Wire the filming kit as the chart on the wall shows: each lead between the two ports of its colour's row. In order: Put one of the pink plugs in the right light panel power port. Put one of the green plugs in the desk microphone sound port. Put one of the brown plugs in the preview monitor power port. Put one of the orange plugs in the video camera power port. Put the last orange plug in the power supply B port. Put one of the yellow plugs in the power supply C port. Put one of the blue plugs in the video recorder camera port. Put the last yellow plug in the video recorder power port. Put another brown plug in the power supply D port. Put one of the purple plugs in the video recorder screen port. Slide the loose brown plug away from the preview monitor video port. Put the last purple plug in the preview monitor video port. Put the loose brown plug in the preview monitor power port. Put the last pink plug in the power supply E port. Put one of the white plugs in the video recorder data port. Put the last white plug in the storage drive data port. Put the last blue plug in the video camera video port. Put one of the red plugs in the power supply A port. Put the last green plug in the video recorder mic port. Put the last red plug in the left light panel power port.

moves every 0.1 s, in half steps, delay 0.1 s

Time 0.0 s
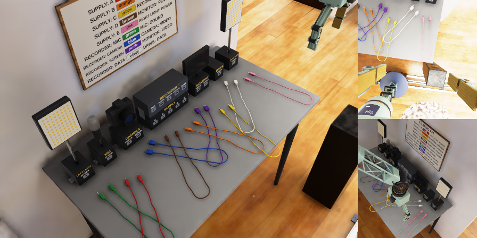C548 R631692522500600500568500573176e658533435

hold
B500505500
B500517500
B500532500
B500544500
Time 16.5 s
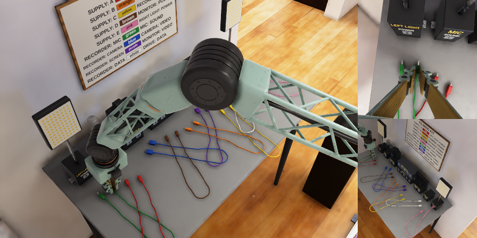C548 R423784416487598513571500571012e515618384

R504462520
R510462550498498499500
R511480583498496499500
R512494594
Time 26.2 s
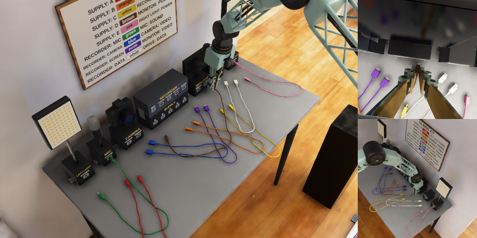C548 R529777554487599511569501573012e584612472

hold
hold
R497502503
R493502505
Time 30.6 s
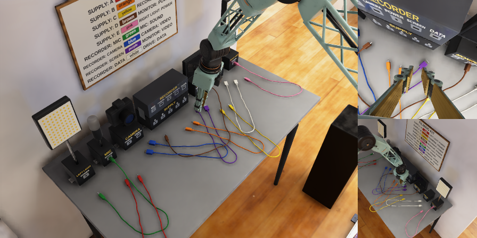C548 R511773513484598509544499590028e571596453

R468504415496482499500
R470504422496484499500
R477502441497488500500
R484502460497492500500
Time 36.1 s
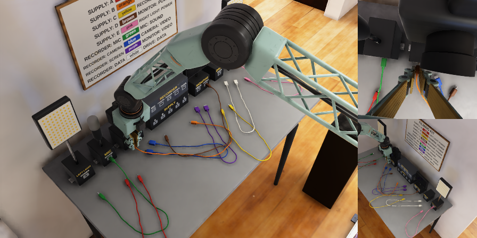C548 R440777464487598512568500573012e528614414

hold
R492500506
R487500512
R483500514
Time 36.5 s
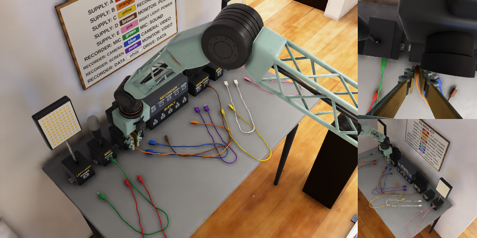C548 R440777464488599512568500573012e528615414

R486502514
R489502509
hold
R495500503
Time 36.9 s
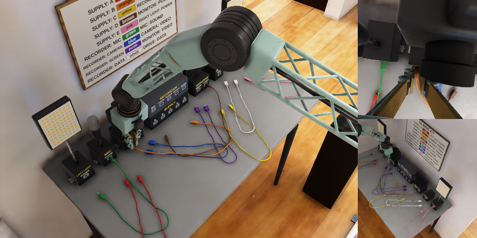C548 R439777465488599512568499573012e527616415

R499500502
R501500498
R501500498
hold
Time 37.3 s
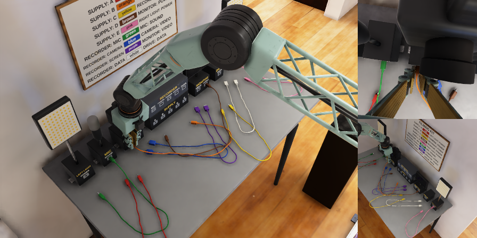C548 R439777465487598513568500573012e528615414

hold
R501500498500500500516
hold
hold
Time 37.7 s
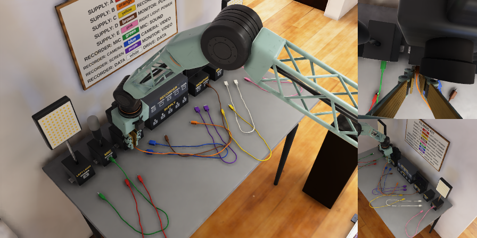C548 R439777465487598513568500573012e528615414

R501500498
hold
hold
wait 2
R510484498
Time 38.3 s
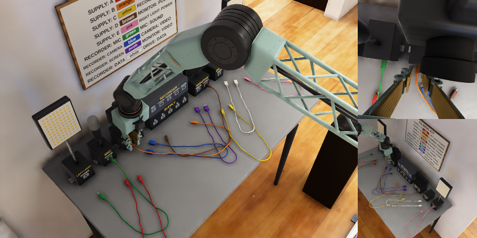C548 R439777465487598513568500573028e528615414

R525468498
R551468514500492500500
R572488532498484499500
R583500547498482499500
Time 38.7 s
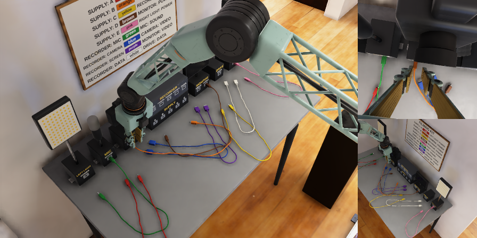C548 R445772466487598513566499575028e532608414

R585500548498482499500
R585502548497484497500
R586504550497484497500
R585502548498484499500
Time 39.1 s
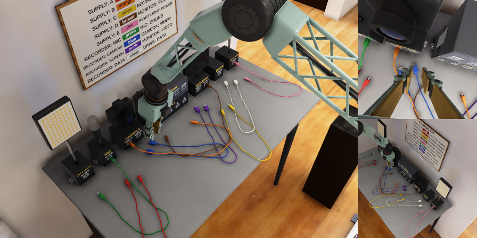C548 R463773476485598510556500583028e542601424

R585502548500482497500
R583506547500482497500
R585504548500484497500
R586502550500484497500
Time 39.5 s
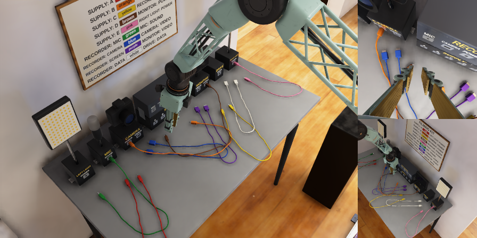C548 R482773487483598508544500590028e552597434

R585502548500482497500
R580504545498484499500
R573502541498486499500
R557504532500488497500
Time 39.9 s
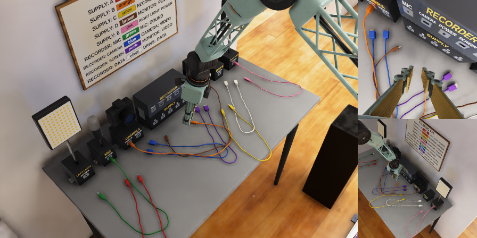C548 R503774499482598505530500595028e566594446

R537502521500492497500
R518500510
hold
hold
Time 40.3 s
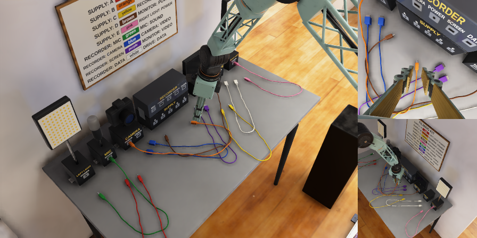C548 R510774503482598504525501597028e569594449

hold
R496522499501494498500
R490542499500488500500
R490550499500488500500
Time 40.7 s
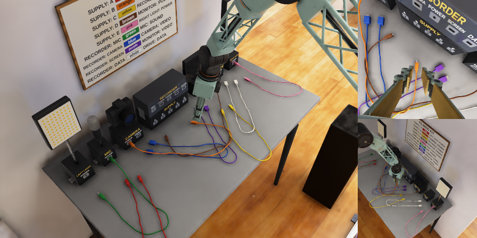C548 R509775502483598504524500597028e568595449

R493540499500490500500
R496522499502494501500
hold
hold
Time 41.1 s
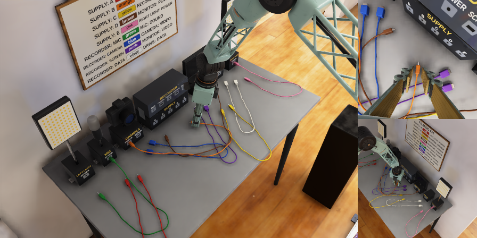C548 R507785502483599502516500599028e565602452

R499498502500500500472
R499502502500500500500
hold
hold
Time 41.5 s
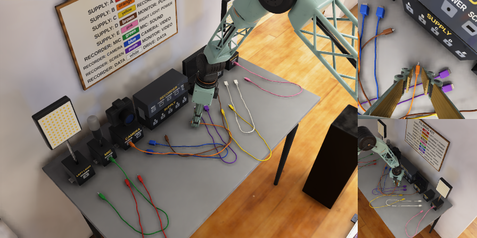C548 R507784502483599503516500599023e565602452

hold
hold
hold
hold
R496480499
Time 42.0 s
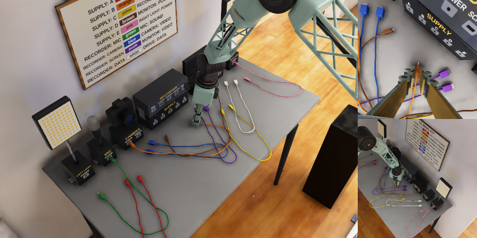C548 R507784502483598503516500599012e565602452

R488462498500502500500
R478464495500512500500
R467482493498524499500
R455494491498530499500
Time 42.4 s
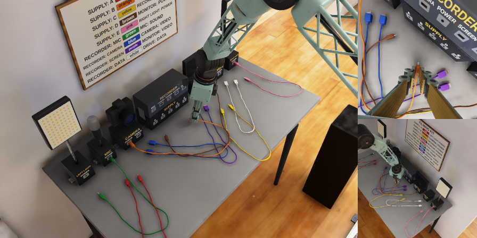C548 R505778502482598504520500598012e565598449

R449496488501532498500
R445500490503532500500
R445502487502532501500
R447500489502532501500
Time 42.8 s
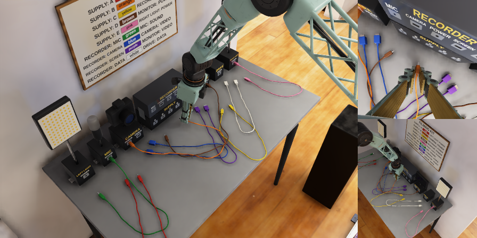C548 R494777500485599507543500590012e558600444

R448500490502532501500
R454498495502530501500
R462500499502524501500
R466500506502514501500
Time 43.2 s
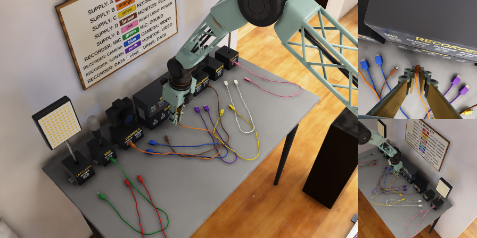C548 R483777498487599511564500577012e551603439

R470502511
R482500509500500503500
hold
hold
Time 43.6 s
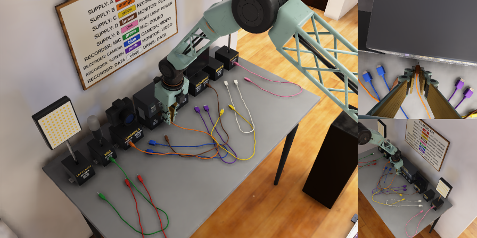C548 R477777500488599512568500573012e548607439

hold
R495500503
R491500508
R489502509
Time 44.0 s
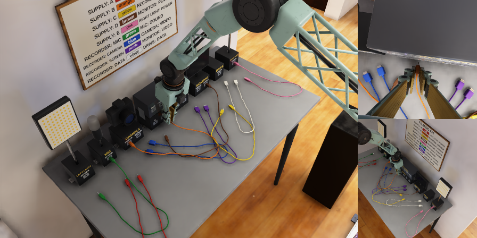C548 R477777500487598512568500573012e549607439

R489502509
R492500506
hold
hold
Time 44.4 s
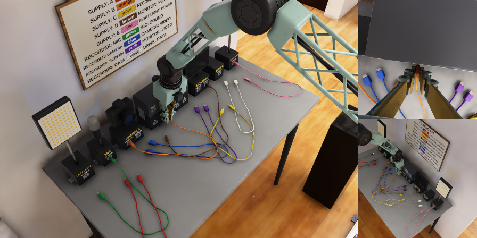C548 R475777501488599511568500573012e548609439

R491500508
R487500512
R486500514
R484500515
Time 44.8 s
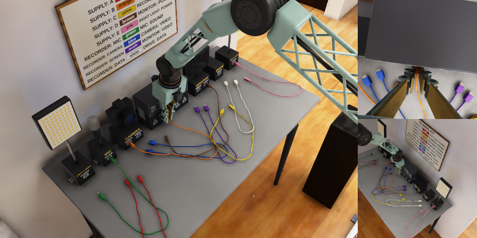C548 R474777502488599511568500573012e548610440

R489500509
hold
R493500505
R497500503
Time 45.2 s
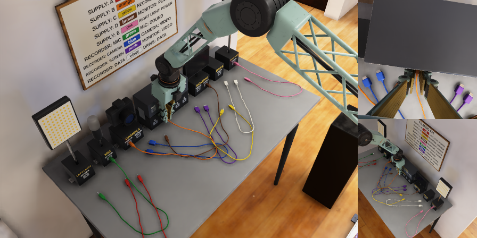C548 R474777503488599511568500573012e547610440

R500500500
R501500498
hold
hold
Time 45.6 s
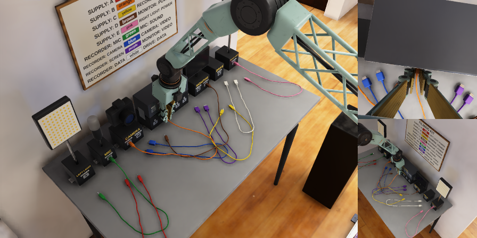C548 R474777503487598512568500573012e548609440

R501500498500500500516
hold
hold
hold
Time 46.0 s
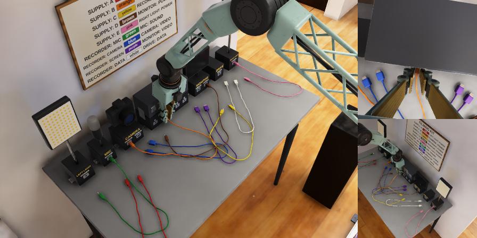C548 R474777502487598512568500573022e548609440

hold
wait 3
R513482498
R528466495500502500500
R543468499497514500500
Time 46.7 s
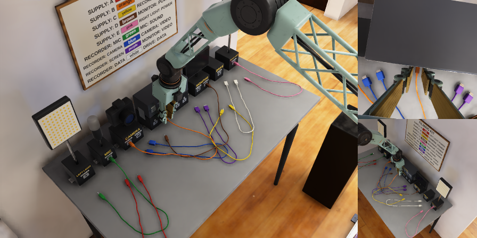C548 R475776502487598512568500573028e549608439

R548488509494528498500
R558502518493536496500
R565500519493536496500
R570502520494536498500
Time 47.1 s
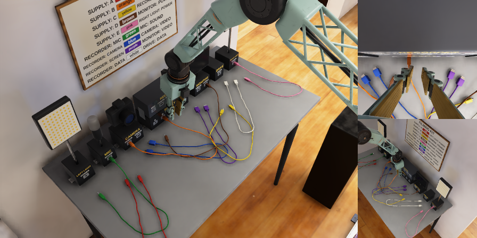C548 R485772504490599512580502560028e554602441

R568504521494536498500
R568504519493536496500
R567502520493534496500
R568504519493534496500
